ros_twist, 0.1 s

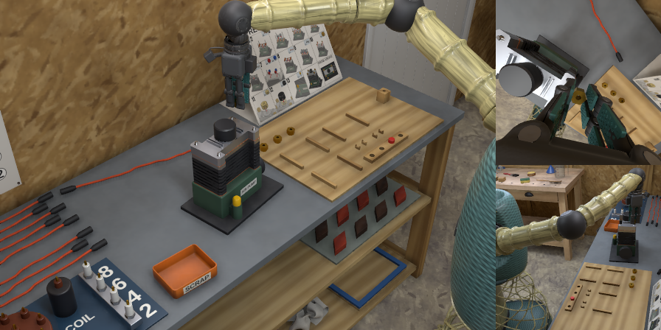R 827 -62 268, 0 0 -100, 12 -99 0, 22. Camera 92 1217 1197, 38 -69 -62, -88 -48 -1

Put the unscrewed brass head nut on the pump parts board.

twist: {linear: {x: -0.042, y: -0.201, z: -0.100}, angular: {x: 0.00, y: -0.02, z: -1.34}}
gripper: {position: 0.000}
